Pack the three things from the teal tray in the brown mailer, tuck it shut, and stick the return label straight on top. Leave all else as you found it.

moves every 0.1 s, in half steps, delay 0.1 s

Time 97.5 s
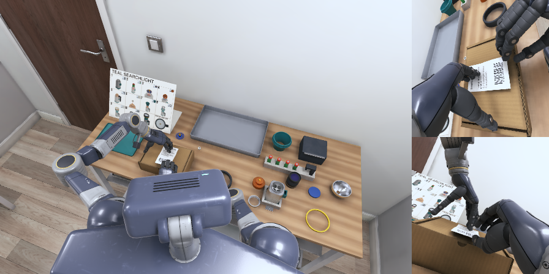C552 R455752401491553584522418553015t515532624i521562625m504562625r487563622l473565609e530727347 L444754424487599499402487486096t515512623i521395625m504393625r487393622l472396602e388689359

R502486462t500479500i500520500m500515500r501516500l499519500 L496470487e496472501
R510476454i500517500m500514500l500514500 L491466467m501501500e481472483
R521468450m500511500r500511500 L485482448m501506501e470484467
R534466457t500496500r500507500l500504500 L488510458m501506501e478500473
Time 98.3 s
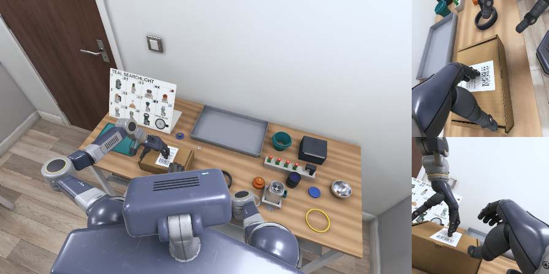C552 R467741387490553584522419554060t515509624i521584625m504584625r488585622l472587610e540730346 L442754416485599498402485487096t515512623i521395625m505394625r487393622l472396602e382686353

R560472483e563536457 L496466487
R553478487e555530458 L491464467
R542484488e543524461 L486482450
R524490491e525518470 L489514460
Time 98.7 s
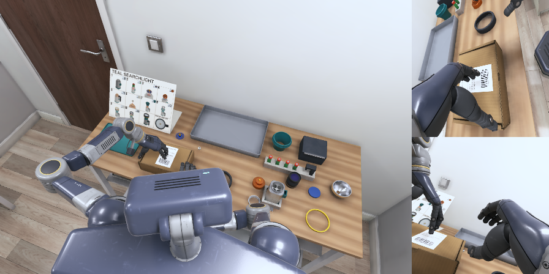C552 R479735384490553584522418554060t515509624i521584625m504584625r488585622l472587610e554738338 L440749411484599498402484486096t515512623i521395625m504393625r487393622l472396602e380684350

Re509512479 L494540479
R502500501 L500536494
L501520498
hold
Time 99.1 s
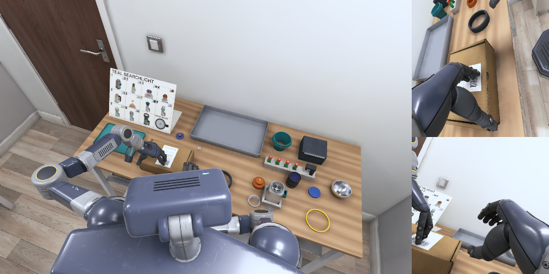C552 R481735383491553584522418553060t515509624i521584625m504584625r488585622l472587610e558741333 L439755407485599498402485486096t515512623i521395625m505395625r487393622l472396602e377686346

hold
hold
L494484502m500498501
L486460502
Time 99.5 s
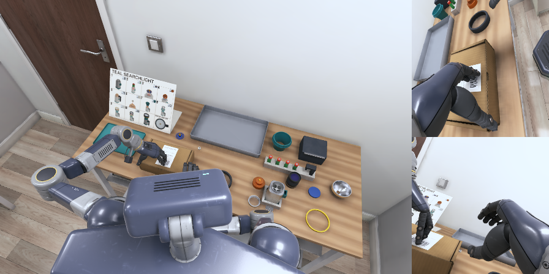C552 R481735383491553584522418553060t515509624i521584625m504584625r488585622l472587610e558741333 L439755407486599498402486486096t515512623i521395625m504394625r487393622l472396602e377687345

L474446503
L464446504m500501500
L448448508e490470486
L438450509
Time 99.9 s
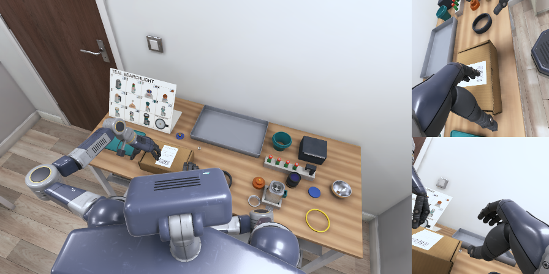C552 R481735383491553584522418553060t515509624i521584625m504584625r488585622l472587610e558741333 L432744408485599498402485487096t515512623i521395625m504393626r487393622l472396602e376683343

L432450511
L430450511
L429450512e498476494
Re501496498 L434454510e499476496
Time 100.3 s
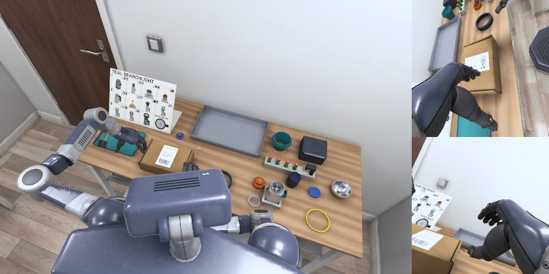C552 R481735383491553584522418553060t515509624i521584625m504584625r488585622l472587610e557741333 L416733411485599498402485486096t515512623i521395625m504394626r487393622l472396602e374678340

L462472505
hold
L501500498
hold
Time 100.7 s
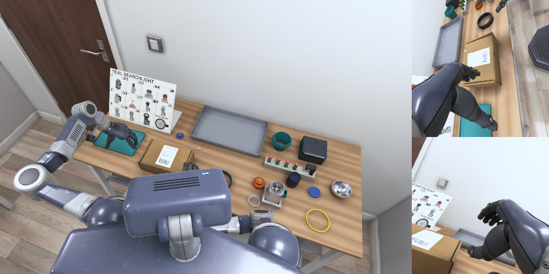C552 R481735383491553584522418553060t515509624i521584625m504584625r488585622l472587610e558741333 L409728412485599498402485486096t515512623i521395625m504394626r487393622l472396602e374675339

hold
hold
R501498496
hold
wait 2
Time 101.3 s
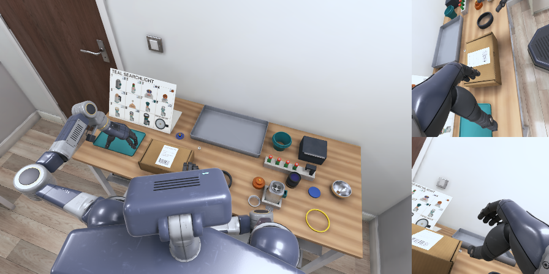C552 R481735383491553584522418553060t515509624i521584625m504584625r488585622l472587610e557741333 L409728412484599498402484486096t515512623i521395625m504394626r487393622l472396602e374675339

hold
hold
hold
hold
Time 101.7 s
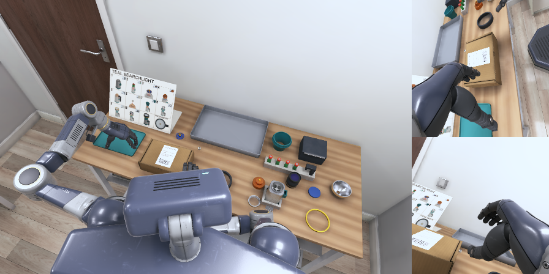C552 R481735383491553584522418553060t515509624i521584625m504584625r488585622l472587610e557741333 L409728412484599498402484486096t515512623i521395625m504394626r487393622l472396602e374675339

hold
hold
hold
hold
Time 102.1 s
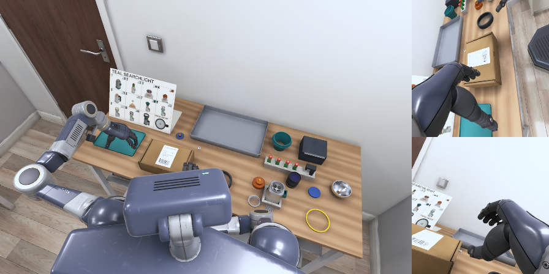C552 R481735383491553584522418553060t515509624i521584625m504584625r488585622l472587610e557741333 L409728412484599498402484486096t515512623i521395625m504394626r487393622l472396602e374675339

done
